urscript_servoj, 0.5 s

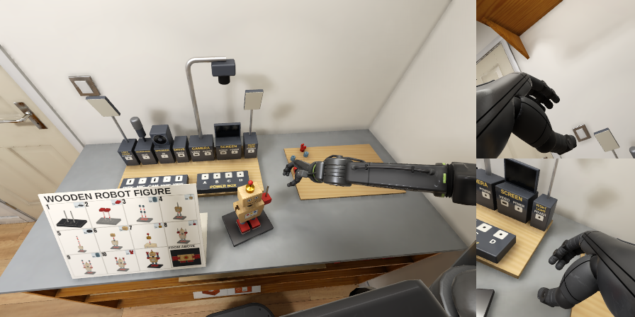R joints 73 74 -108 112 30 -27 93, 486 -279 983, 6 39 -92, 98 -18 -1, 35, tips 13 16 104, 20 63 106, 5 63 105, -8 34 56, -18 33 49. L joints 142 110 -116 137 47 -39 55, 461 361 1371, 78 -19 -59, -62 -13 -77, 50, tips 13 -8 104, 17 -71 106, 3 -70 105, -11 -71 102, -23 -72 92. Torso joints 872. Base. Head -12 48. Camera 130 -17 1541, 65 -14 -74, -21 -98 0
servoj([1.2794, 1.2834, -1.8837, 1.9521, 0.5299, -0.4752, 1.6307]) # right
rq_move(144) # right
set_thumb([0.013, 0.016, 0.104]) # right
set_index([0.020, 0.063, 0.106]) # right
set_middle([0.005, 0.063, 0.105]) # right
set_ring([-0.008, 0.034, 0.056]) # right
set_little([-0.018, 0.033, 0.049]) # right
servoj([2.4748, 1.9194, -2.0270, 2.3897, 0.8290, -0.6825, 0.9531]) # left
rq_move(98) # left
set_thumb([0.013, -0.008, 0.104]) # left
set_index([0.017, -0.071, 0.106]) # left
set_middle([0.003, -0.070, 0.105]) # left
set_ring([-0.011, -0.071, 0.102]) # left
set_little([-0.023, -0.072, 0.092]) # left
set_torso([0.872])
set_base([0.000, 0.000, 0.0000])
set_head([-0.2166, 0.8370])

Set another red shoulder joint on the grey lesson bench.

servoj([1.2296, 1.2697, -1.8499, 1.8814, 0.4658, -0.4863, 1.7302]) # right
set_ring([-0.008, 0.034, 0.055]) # right
set_little([-0.017, 0.032, 0.050]) # right
servoj([2.4744, 1.9210, -2.0274, 2.3906, 0.8282, -0.6819, 0.9527]) # left
set_thumb([0.012, -0.008, 0.104]) # left
set_index([0.018, -0.071, 0.106]) # left
set_base([0.000, 0.000, -0.0003])
